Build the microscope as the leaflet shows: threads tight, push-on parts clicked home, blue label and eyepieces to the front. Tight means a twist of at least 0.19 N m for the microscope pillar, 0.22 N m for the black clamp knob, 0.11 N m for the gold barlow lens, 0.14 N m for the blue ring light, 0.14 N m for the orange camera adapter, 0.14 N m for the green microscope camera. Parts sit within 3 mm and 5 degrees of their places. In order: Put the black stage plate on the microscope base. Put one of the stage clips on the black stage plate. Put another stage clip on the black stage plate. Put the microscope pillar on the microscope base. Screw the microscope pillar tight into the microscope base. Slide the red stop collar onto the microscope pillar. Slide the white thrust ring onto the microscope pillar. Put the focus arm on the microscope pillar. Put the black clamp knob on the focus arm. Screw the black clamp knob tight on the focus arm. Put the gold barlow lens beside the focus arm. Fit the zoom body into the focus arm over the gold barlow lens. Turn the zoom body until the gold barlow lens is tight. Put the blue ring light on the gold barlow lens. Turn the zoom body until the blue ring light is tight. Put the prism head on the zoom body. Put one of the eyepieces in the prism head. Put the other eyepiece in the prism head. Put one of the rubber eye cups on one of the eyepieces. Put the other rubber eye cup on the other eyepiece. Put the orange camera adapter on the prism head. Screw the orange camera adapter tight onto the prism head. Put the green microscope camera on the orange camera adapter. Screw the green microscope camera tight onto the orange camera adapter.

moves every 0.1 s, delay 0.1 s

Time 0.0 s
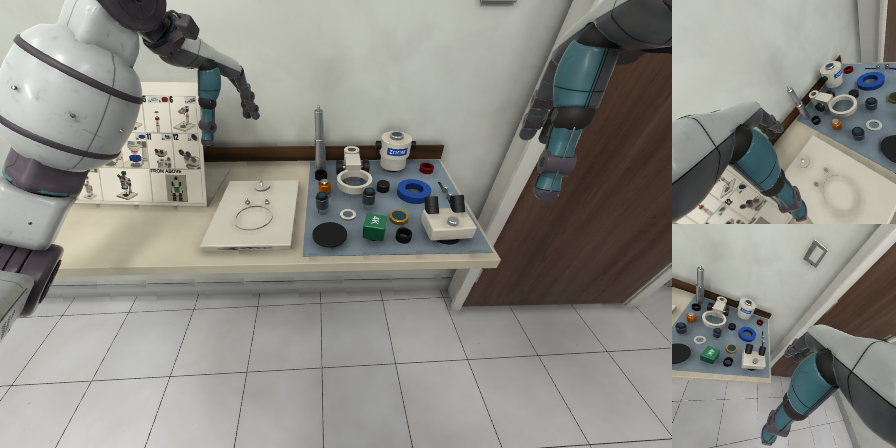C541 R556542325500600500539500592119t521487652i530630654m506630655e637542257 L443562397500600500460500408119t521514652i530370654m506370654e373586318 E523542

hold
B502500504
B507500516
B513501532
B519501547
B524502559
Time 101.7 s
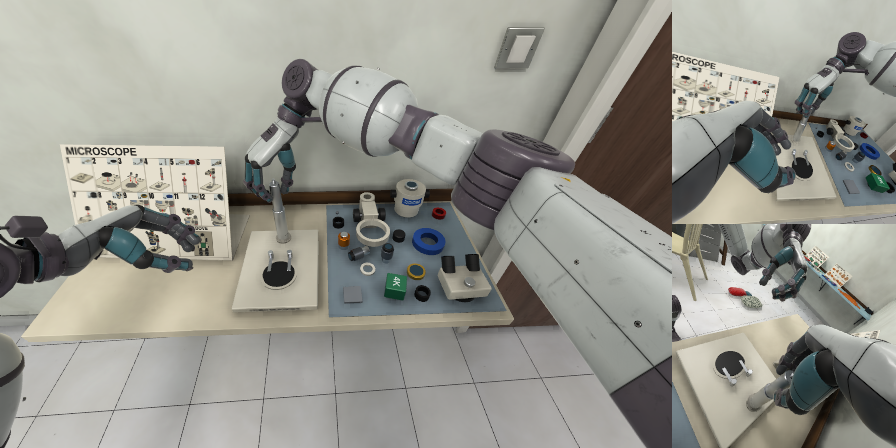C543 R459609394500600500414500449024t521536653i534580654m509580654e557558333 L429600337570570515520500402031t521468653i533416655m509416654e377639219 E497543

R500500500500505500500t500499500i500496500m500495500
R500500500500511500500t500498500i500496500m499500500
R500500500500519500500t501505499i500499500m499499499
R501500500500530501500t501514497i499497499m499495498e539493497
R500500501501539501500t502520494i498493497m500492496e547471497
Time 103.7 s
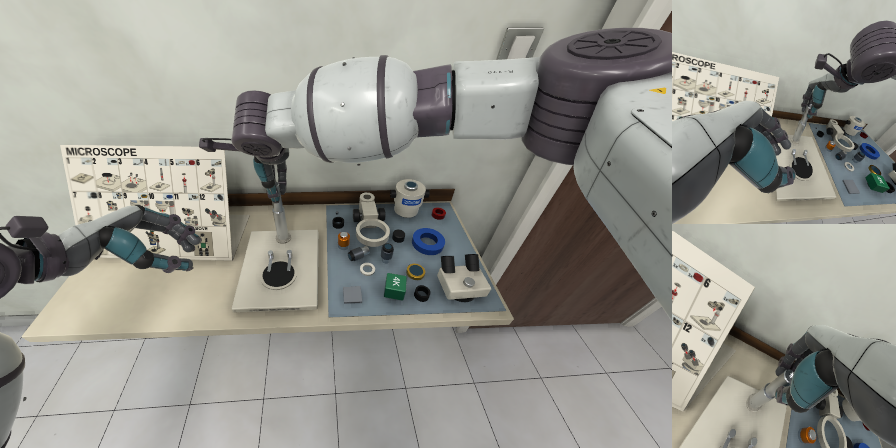C543 R459610393499600500509500600014t520540653i534576654m509573653e566530333 L429600337570570515520500402031t521468653i533416655m509416654e377639219 E497543

R498499500500547499500
R498499500500530498500
R498499500500512498500
hold
hold
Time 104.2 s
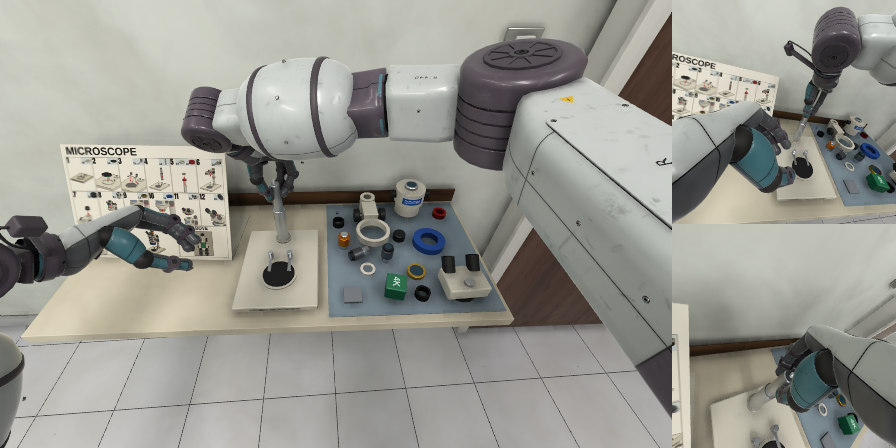C543 R459610393499600500567500574014t519540653i534576654m509574653e548533334 L429600337570570515520500402031t521468653i533416655m509416654e377638219 E497543

Rt506519494
hold
Rt505514496i499493498m500495498
R499499501499498500500t501505499i500498499m500498499
R499499501499495500500t499500500i500501500m500501500
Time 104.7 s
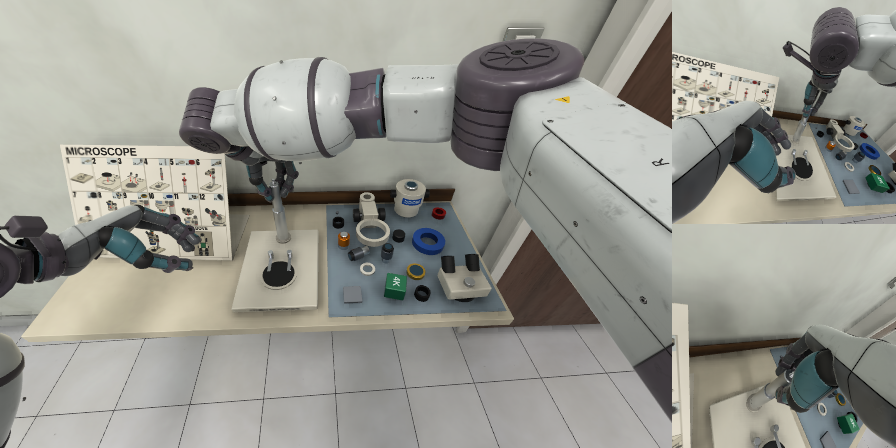C543 R459610393500600501568500574014t520540653i534576654m509574653e547533334 L429600337570570515520500402031t521468653i533416655m509416654e377639219 E497543

R500499501500490500500t500499500
R500499501500484499500m500501500e514494500
R500500501500470499500t500500499i500501500m500501500e528489499
R500500501499456500500t500498500i500503500m500503500
R502499501499449501500t500498500i500502500e554495495
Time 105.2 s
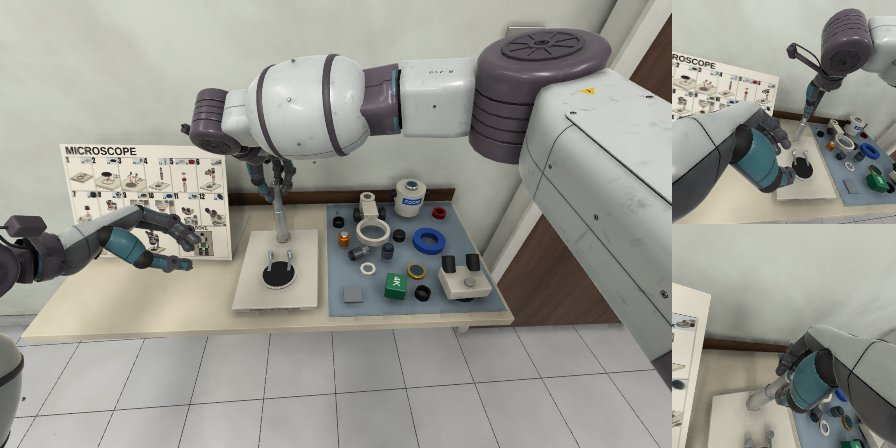C543 R459609394501600501544499590019t519537653i534578654m508576654e554530334 L429600337570570515520500402031t521468653i533416655m509416654e377638219 E497543

R503500501499449501500
R502500501500452501500e545503493
R501502501499456501500e533501494
R500500501499461501500t501501500m500501500e526498494
R501498501499466502500
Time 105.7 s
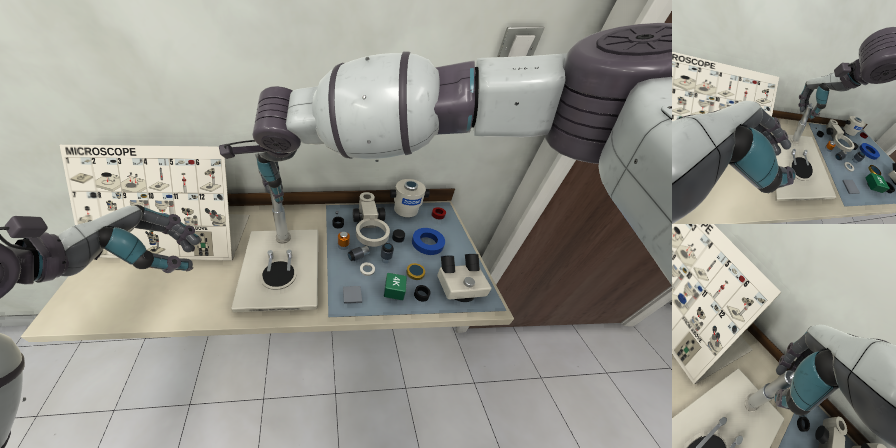C543 R459610394502600500458501591023t519535653i534580654m509578654e576529331 L429600337570570515520500402031t521468653i533416655m509416654e377639219 E497543

R501499501499469502500e512508498
R501500502499470501500t501500500
R500500501499470501500
R499502500499470501500
R499501500499470501500m500501500e497544501
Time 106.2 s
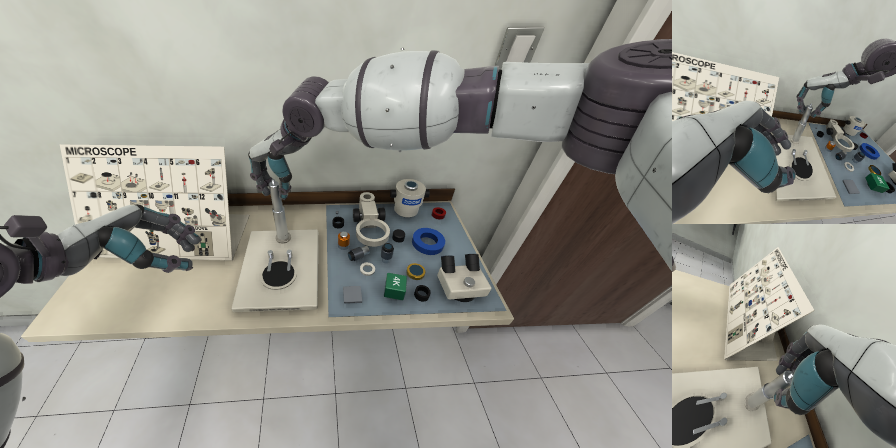C543 R459609394501600501414500551023t520536653i534580654m509579654e582534331 L429600337570570515520500402031t521468653i533416655m509416654e377639219 E497543

R500501500499468500500e487557502
R500502500498464500500e475559501
R500502500498462500500i500501500e463546502
R500502499499459499500
R499501499499456499500t501500500
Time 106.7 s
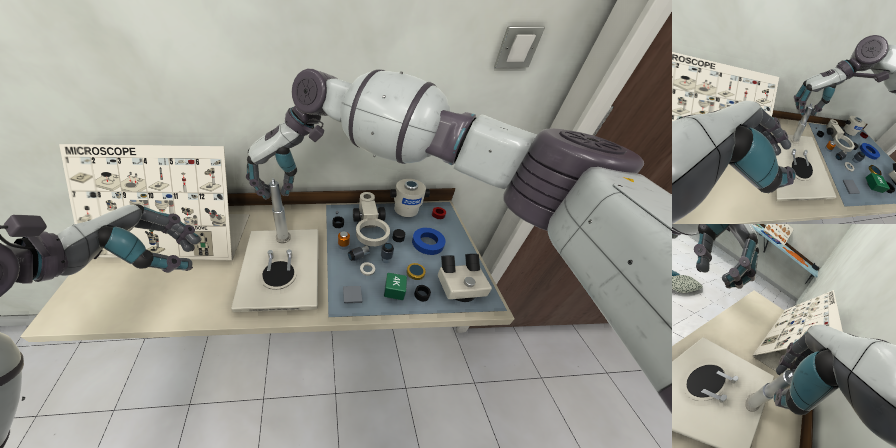C543 R459609395500600501400500491024t521535653i534580654m509580654e572559331 L429599337569570515520500402031t521468653i533416655m509416654e377638219 E497543

R498500498499467499500
R498500499499485499500
R501500500499496499500
hold
hold
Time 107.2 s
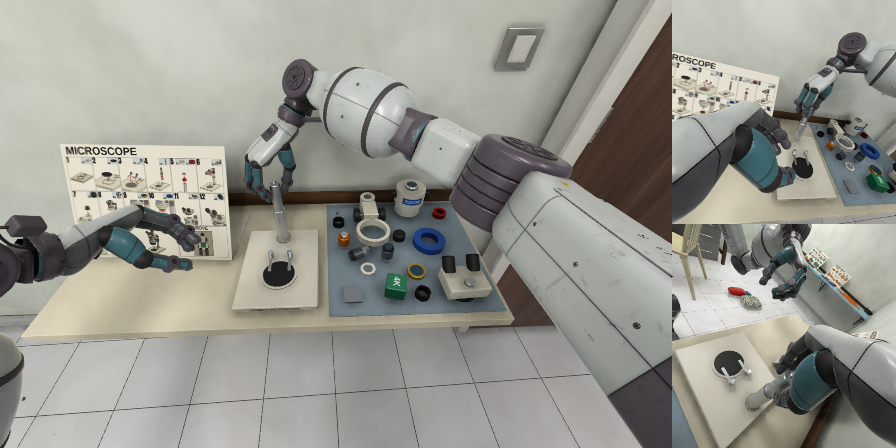C543 R459609395500600501414500448025t521535653i534581654m509580654e556560333 L429600337570570515520500402031t521468653i533416655m509416654e377638219 E497543

hold
hold
hold
R500500500500501500500t500502500i500498500m500499501
R500500500500502500500t500505500i500495500m500496501
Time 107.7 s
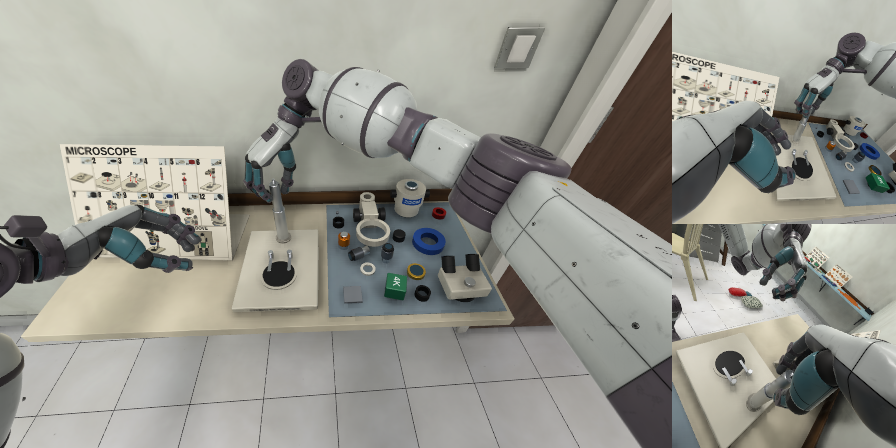C543 R459609395500600500414500448025t521535653i534581654m509580654e556560333 L429600337570570515520500402031t521468653i533416655m509416654e377639219 E497543

R500500500500503500500
R500500500500505500500t500501500i500495500m501494500
R500500499500511500500t500499500i499500500m501494500
R500500500500519500500i500501500m500497500e527500497
R501500500500530500500t501510498i499496499m499497498e539493497
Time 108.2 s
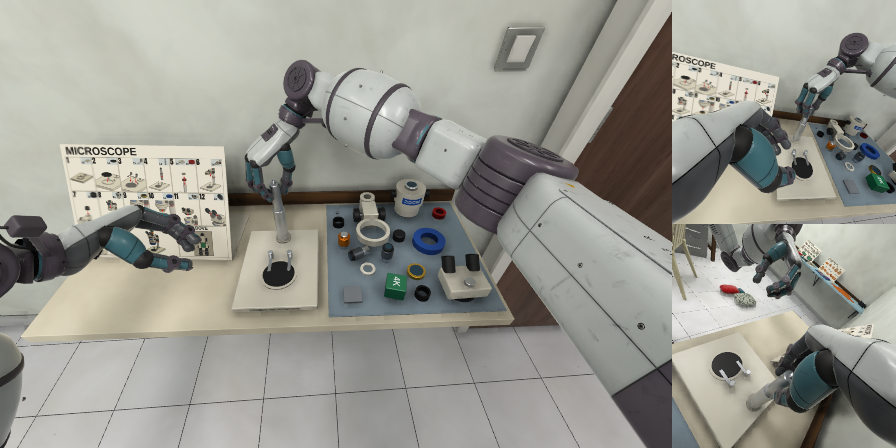C543 R459609394500600500410500457018t521537654i534576655m509575655e560561333 L429600337570570515520500402031t521468653i533416655m509416654e377639219 E497543

R501499501501539501500t502518495i499492497m499495496e548473497
R501499500501540501500t503522493i498489497m499492496e543458497
R501499499501536502500m500493497
R500498500501533502500e523471496
R500498500501531501500i498489496
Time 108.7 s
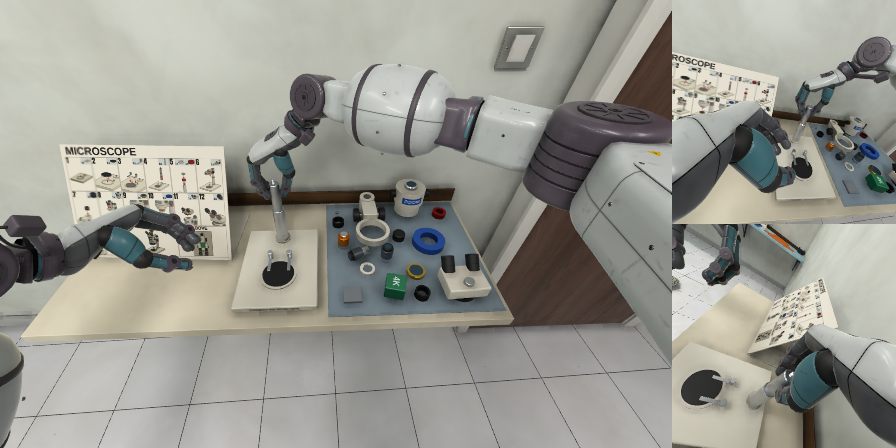C543 R459609394501600500402501520014t520540653i534576655m508572654e579547331 L429599337570570515520500402031t521468653i533416655m509416654e377639219 E497543

R500499500501531501500
R500499500501531501500e503486499
R500498500501531500500
R499499500501533500500
R499499500501534500500
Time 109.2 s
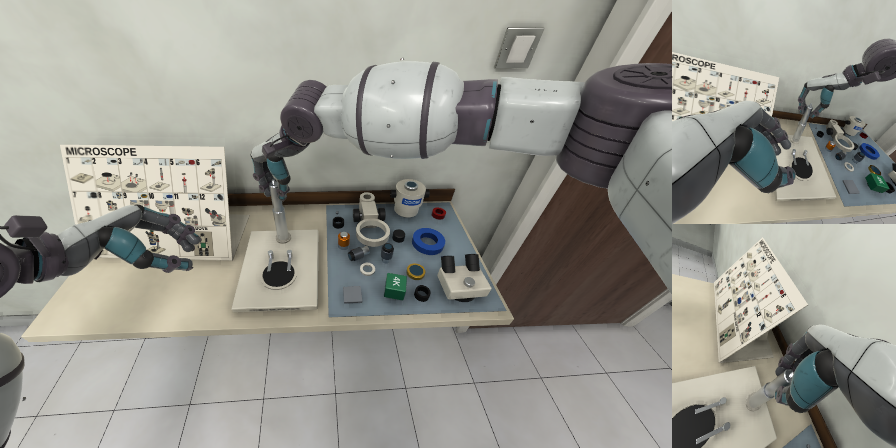C543 R459610394500600500429500570014t520540653i534576655m509572654e582537330 L429600337570570515520500402031t521468653i533416655m509416654e377639219 E497543

R499498500500537500500e479493505
R498499500500542500500
R498499500501547499500e461495507
R498498500501549499500
R498498500501550499500e447500506
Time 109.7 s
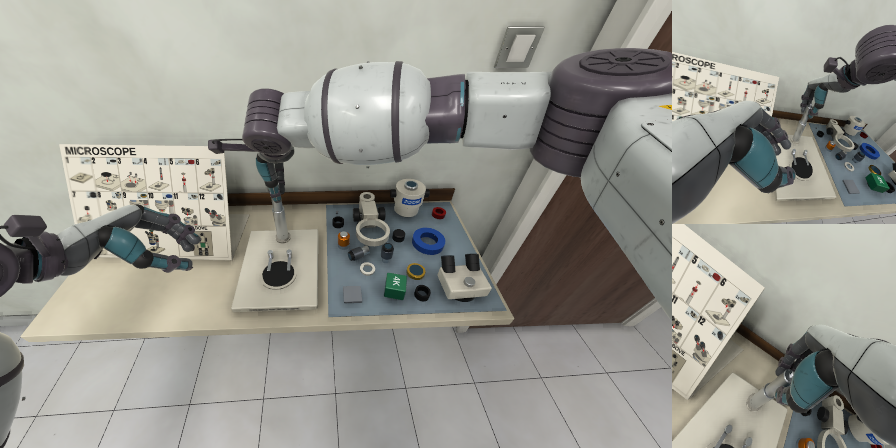C543 R459609393499600499495501600014t520540653i534576654m509572654e571534333 L429599337569570515520500402031t521468653i533416655m509416654e377638219 E497543

R498498500500550499500t506520494
R497498499500544498500e448507502
R498498500500526498500
R498498500500509498500
hold
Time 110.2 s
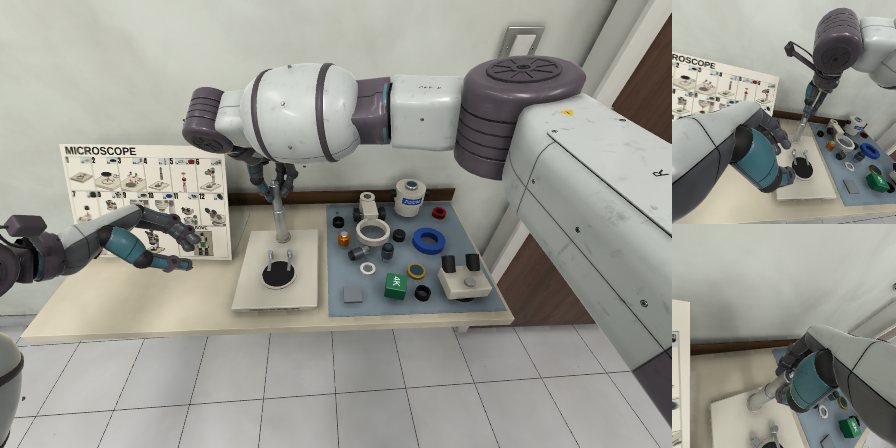C543 R459609393499600500566500575014t519540653i534576654m509573654e549537334 L429599337570570514520500402031t521468653i533416655m509416654e377638219 E497543

hold
hold
R499498501499498500500t506518495m500494498
R499498501499495500500t503508498i499495499m500497499
R499498500500490500500t499500500i500501500m500501500
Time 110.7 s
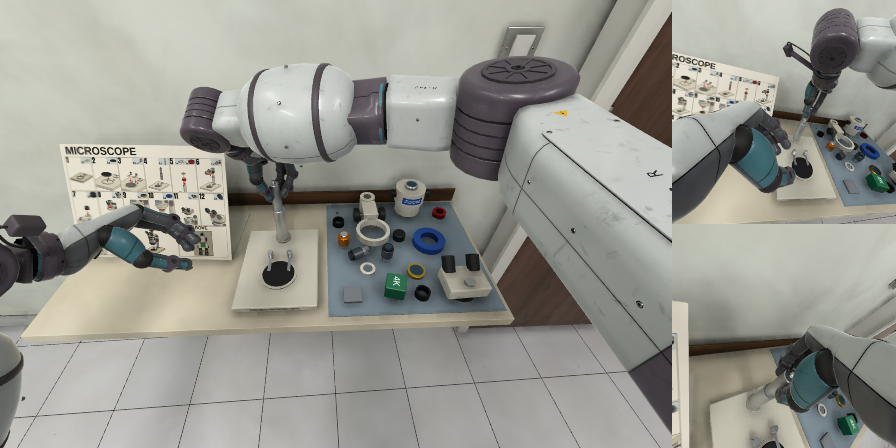C543 R459609393500600500566500575014t520539653i534576654m509572654e548537335 L429599337570570515520500402031t521468653i533416655m509416654e377638219 E497543

R499499501500484500500t499500500e514493500
R500499502500470500500t500499500m500501500
R500499501499456500500i500501500m500501500e546491497
R501500501499449500500t501499499i500502500m500501499
R501500501500449500500t500498499i500503500m500503499e551500493
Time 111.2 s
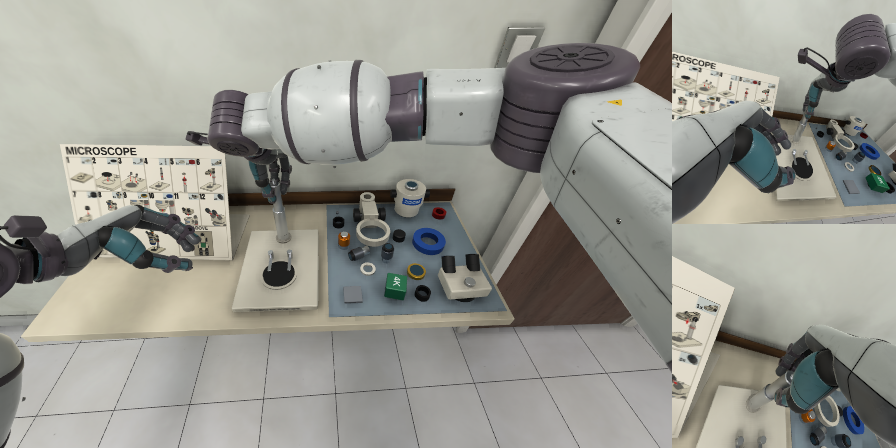C543 R459609394501600500518500598019t520536653i534578655m509576655e561534334 L429599337570570515520500402031t521468653i533416655m509416654e377639219 E497543

R501501501500452501500
R501500501499456501500i500501500e534497493
R502501501499461501500m500500501e525495494
R501499501499465502500t500501500m500502500
R501500501499468502500t501501501
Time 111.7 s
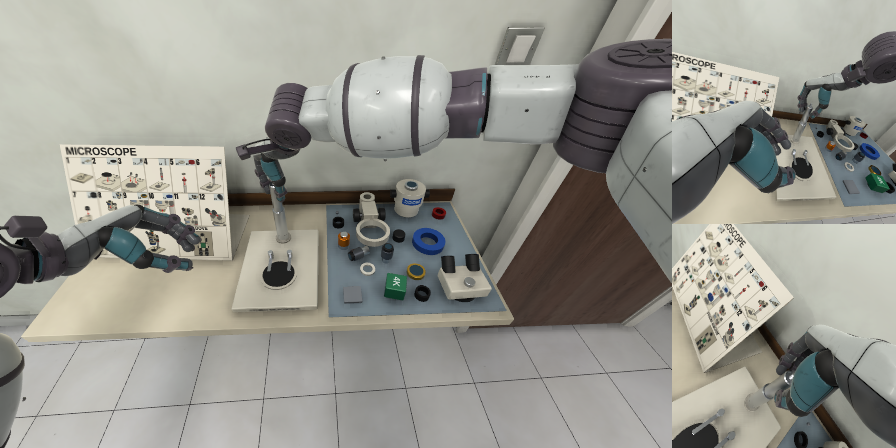C543 R459609394502600501440500580024t520535652i534580654m509578654e579533331 L429600337570570515520500402031t521468653i533416655m509416654e377639219 E497543

R501501501499469501500m500502500e507512499
R500501501498469501500
R500500501498469501500t501500500
R500500500499469501500e492537502
R499501500499467500500e482551502
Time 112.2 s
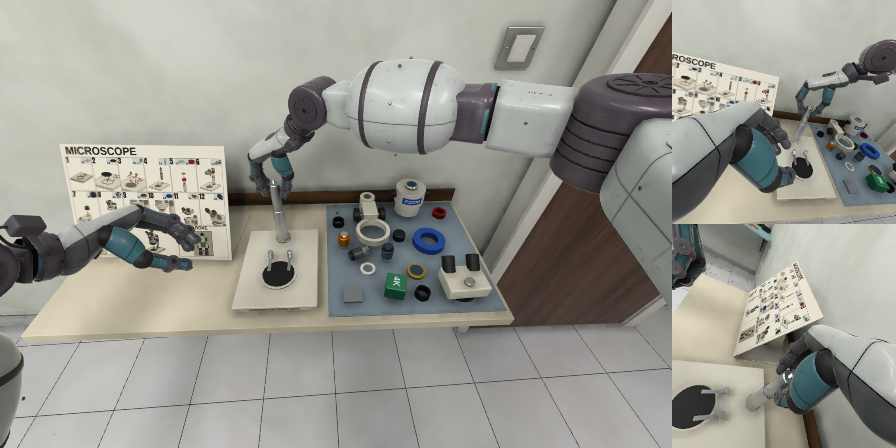C543 R459609394500600501406500534024t521536653i534580654m509580654e582540331 L429599337570570515520500402031t521468653i533416655m509416654e377638219 E497543

R500502500499464500500e472553502
R500503499498461500500
R499502499498458499500
R498500499499457499500
R499500498499471499500
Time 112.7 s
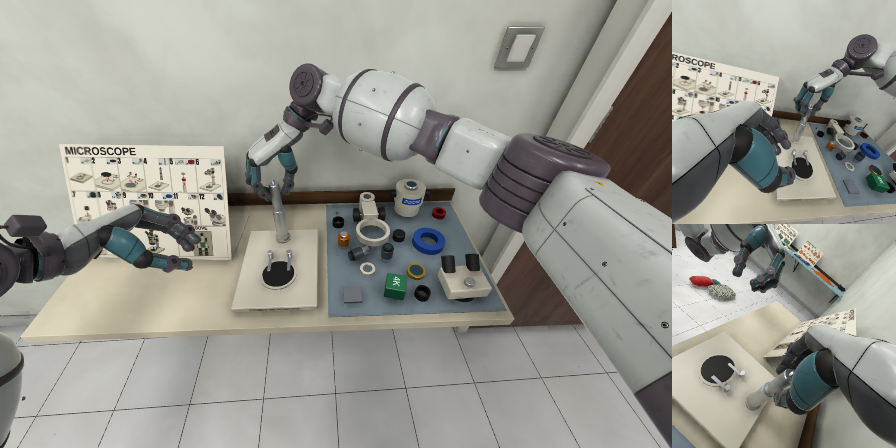C543 R459609395499600501406500465024t521535653i534580655m509580654e567559332 L429599337569570515520500402031t521468653i533416655m509416654e377638219 E497543

R499500499499488499500
R501500499
hold
hold
hold
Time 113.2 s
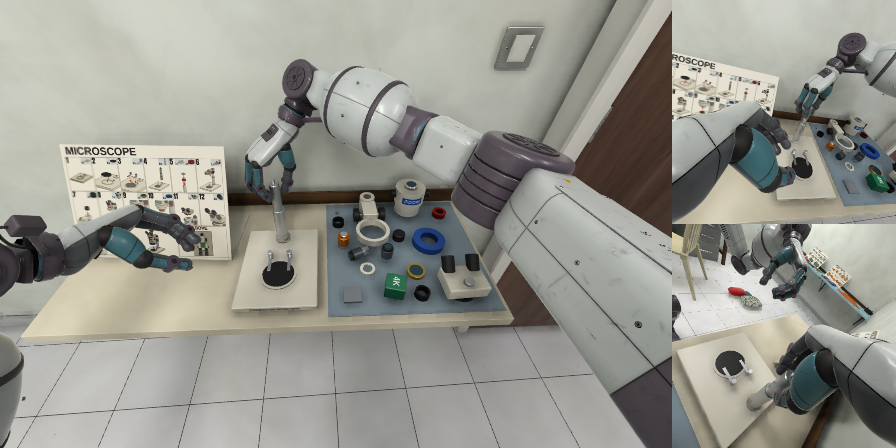C543 R459609394500600500414500449024t521535653i534580655m509580654e557559333 L429599337570570515520500402031t521468653i533416655m509416654e377638219 E497543

Rt500501500i500499500
R500500500500502500500t500505500i500495500m500496500
R500500500500503500500
R500500500500505500500t501500500i500495500m500496500
R500500500500511500500t500499500i500500499m500496501
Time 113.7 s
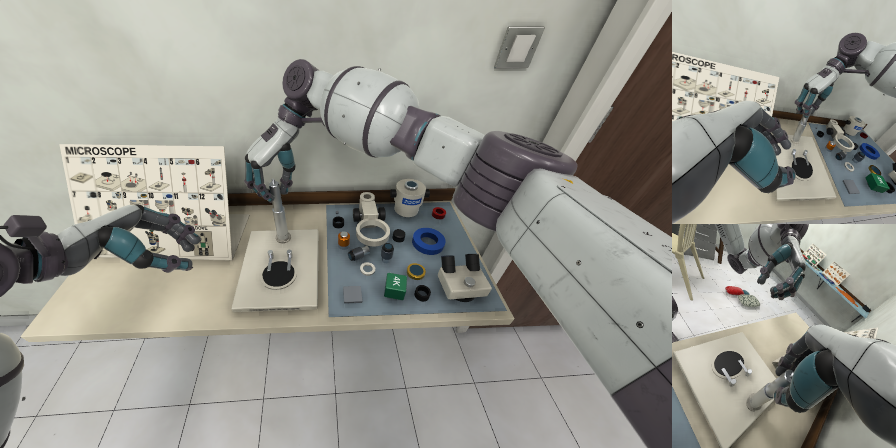C543 R459609394500600500413500451018t521538654i534577655m509577654e557559333 L429599337570570515520500402031t521468653i533416655m509416654e377638219 E497543

R500500500500519500500i500501500m500496501e526501497
R501500500500530500500t500502500i500499500m501500500e539493496
R501499501501539501500t501509498i499494499m500498498e547472497
R501499500501540501500t502516495i499491497m499494496e542456497
R501499499501536502500t502520494i498489497m499491496e530460497
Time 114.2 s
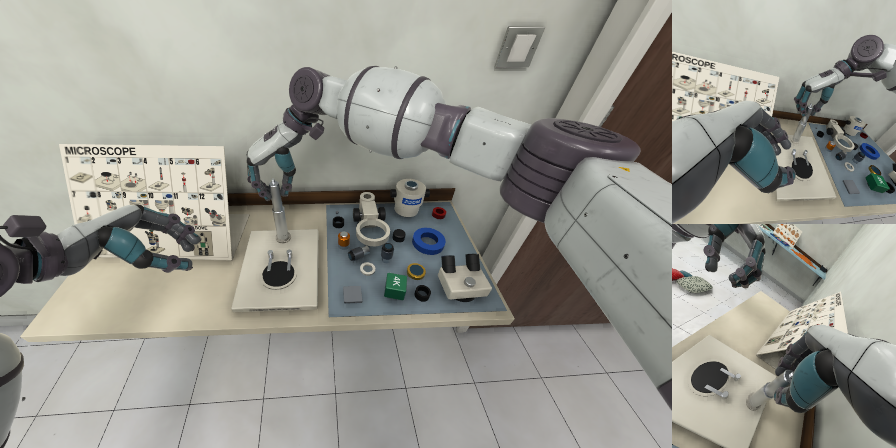C543 R459609394502600500400502500016t521538653i534576655m509574654e572554332 L429599337570570515520500402031t521468653i533416655m509416654e377638219 E497543

R501499500501533502500t503519494i498489496m500493497
R500498500501531502500i498488496
R500498500501530501500
R500498500501530501500
R499498500501530501500
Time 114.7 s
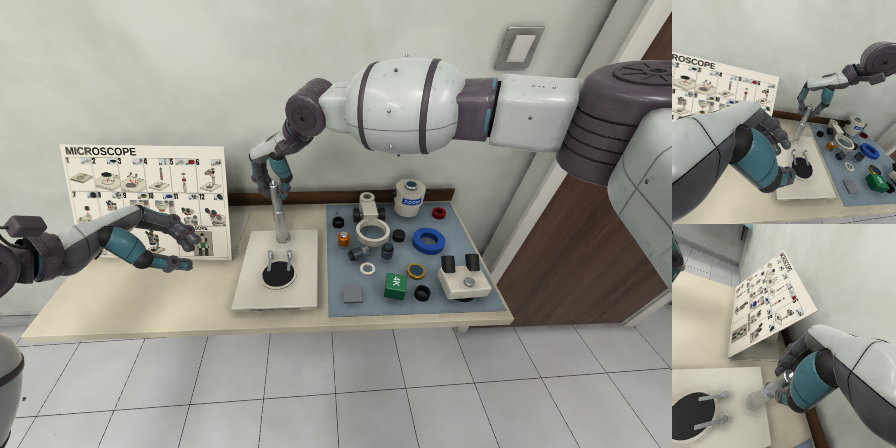C543 R459610394500600500417500556014t520540653i535575655m509572653e582537330 L429600337570570515520500402031t521468653i533416655m509416654e377639219 E497543

R499498500501532500500
R499498500500534500500
R499498500500537500500
R498498500501542500500
R498499500501546499500e461496507
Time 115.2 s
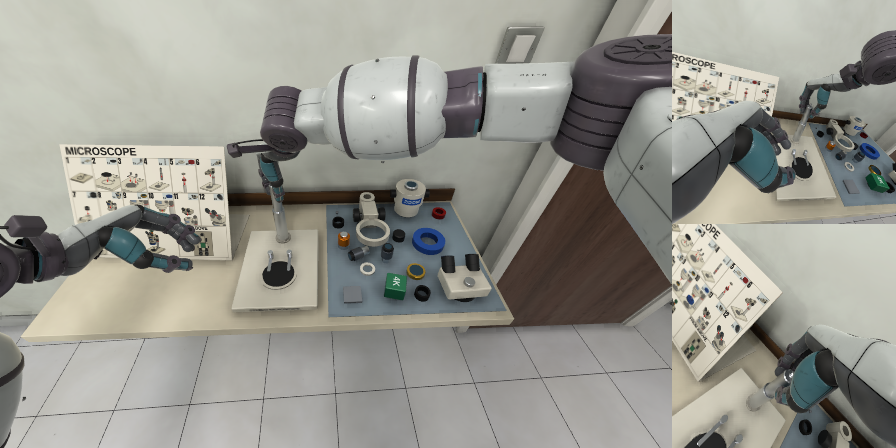C543 R459610394499600499468501595014t520539653i535575655m509572653e578532331 L429600337570570515520500402031t521468653i533416655m509416654e377639219 E497543

R498498500501549499500t505520494m499495498
R498498500500550499500e448501506
R498498500500550499500
R498498499500545498500e448506502
R498498500500528498500
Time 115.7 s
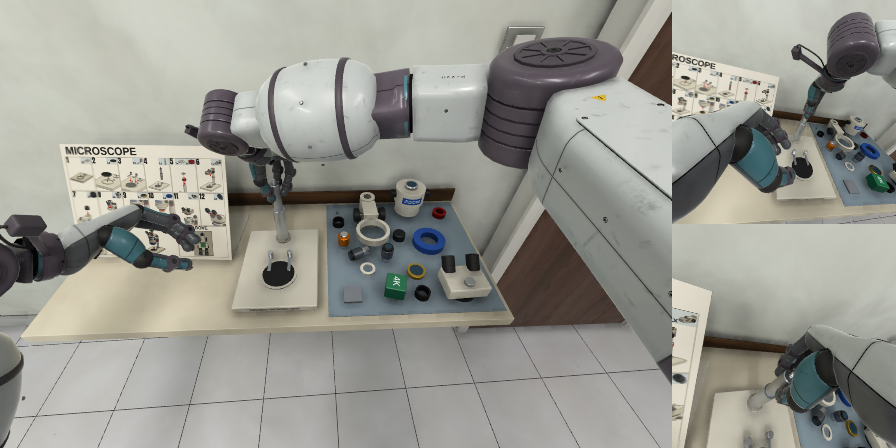C543 R459610393498600500554501584013t519539653i535575654m508572653e556533334 L429599337569570515520500402031t521468653i533416655m509416654e377638219 E497543

R498498500500511498500
hold
hold
hold
Rt507518494i497489496m500496498
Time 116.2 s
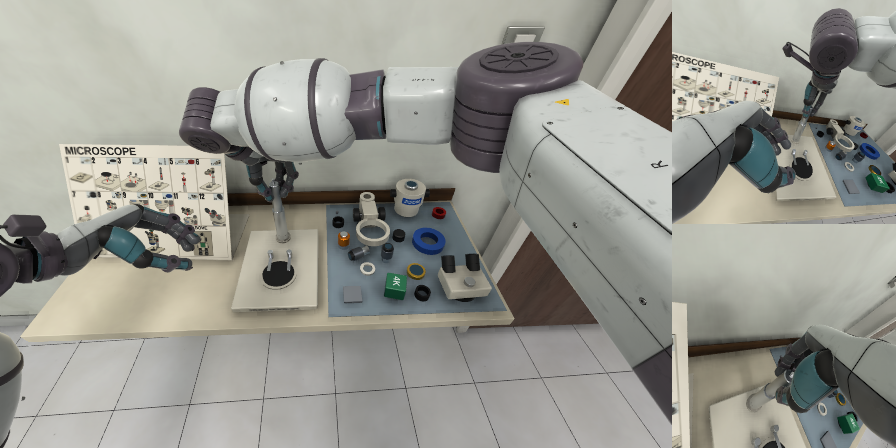C543 R459610393500600501568500574013t519540653i535575654m508572653e547534334 L429599337570570515520500402031t521468653i533416655m509416654e377638219 E497543

R499498500499498500500t503509498i498495498m500498499
R499498500499495500500t499500500i501500500m500499500
R499498501500490500500t500499500i501500500m500501500
R499499501500483500500e515494500
R500499501499469500500t501500500i500501500m500501500
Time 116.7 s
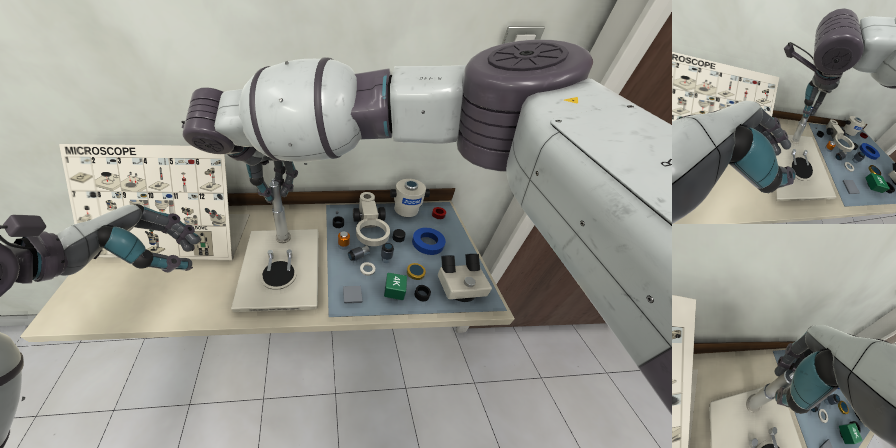C543 R459609393500600501559500580017t519537653i535576655m508574654e549534334 L429599337570570515520500402031t521468653i533416655m509416654e377638219 E497543

R500500501499456500500t500499500i500502500m500501500e546492497
R502500501500450500500t500497500i500504500m500503500
R502500501500449500500m500503499e549500494
R501501500499452501500t500498499e544502493
R501500501499456501500t500500499m500500499e534496493
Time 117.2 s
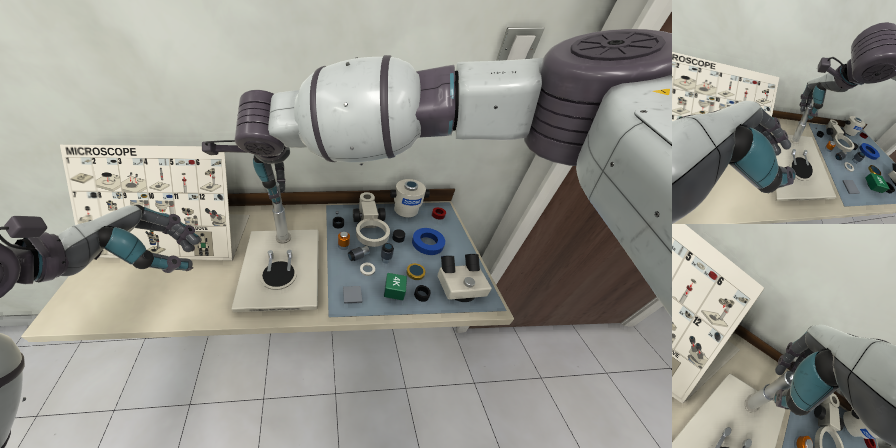C543 R459610394502600501481500598024t519534653i535580655m508577653e569531333 L429600337570570515520500402031t521468653i533416655m509416654e377639219 E497543

R501500501499461502500t501501500i499500500m500501501e526497494
R501499501499465502500m501502501
R501501501499468501500t501501501m501502501
R501500502499470501500
R500501501499470501500t501500500i499500500e504519500
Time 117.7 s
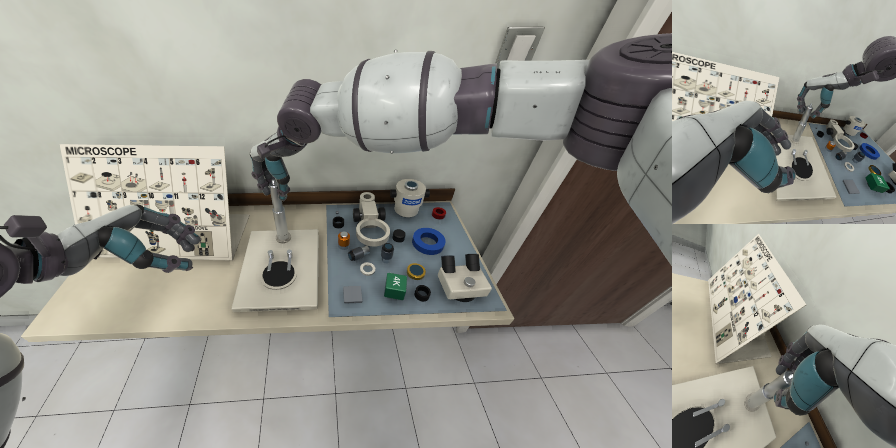C543 R459609394501600501424500565024t520535653i534580655m509579654e581531331 L429599337570570515520500402031t521468653i533416655m509416654e377639219 E497543

R500501500499470501500m500501500
R499501500498470500500t501500500e493535502
R499501500498468500500e486550502
R499501499499464500500e476556502
R501503500499462500500
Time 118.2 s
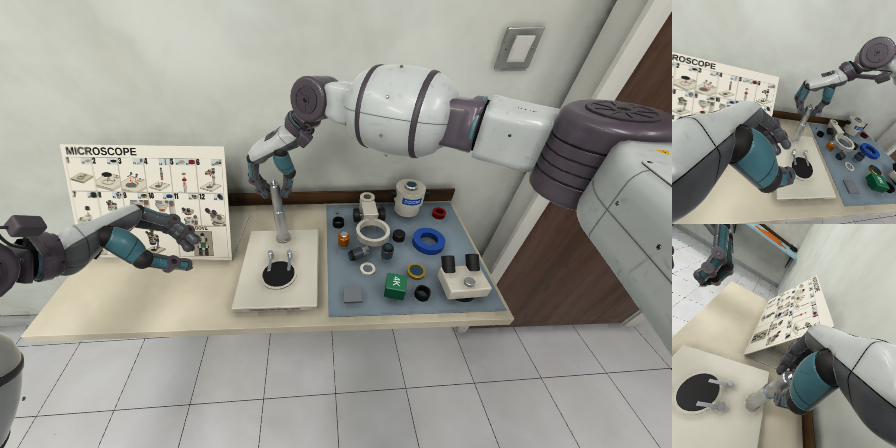C543 R459609394500600501401500513024t521535653i533580655m509580654e579547331 L429599337569570515520500402031t521468653i533416655m509416654e377638219 E497543

R500502500498459500500
R499500499499456499500
R498500498499467499500
R498499499499485499500
R500500499499496499500
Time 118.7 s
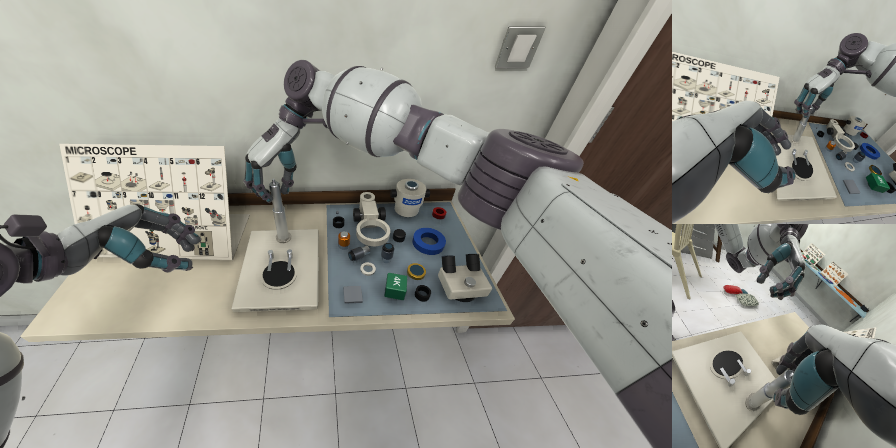C543 R459609395499600501414500450025t521535653i533580655m509580654e559558333 L429599337570570515520500402031t521468653i533416655m509416654e377638219 E497543

R501499499
hold
hold
hold
hold
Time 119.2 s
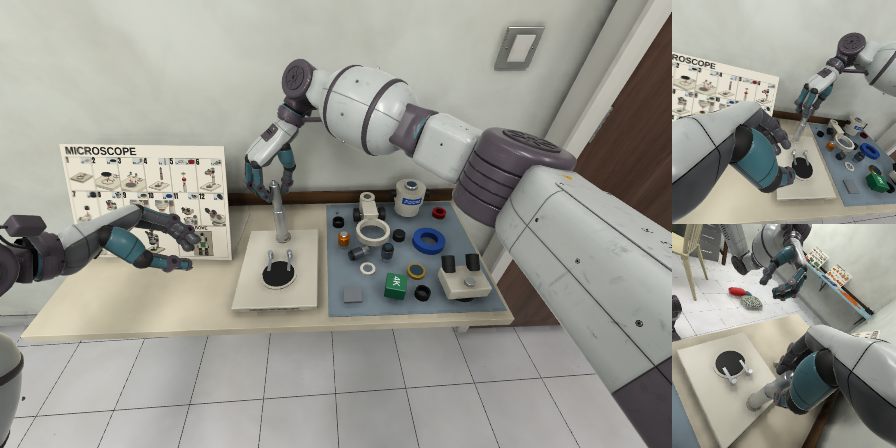C543 R459609394500600500414500448024t521535653i533580655m509580654e557558333 L429599337570570515520500402031t521468653i533416655m509416654e377638219 E497543

R501500500500501500500t500503500i500497500m500498500
R500500500500502500500t500505500i500495500m500496500
R500501500500503500500t500505500i500495500
R500500500500505500500t500500499i500497500m500496501
R500500500500511500500i500500499m500496501
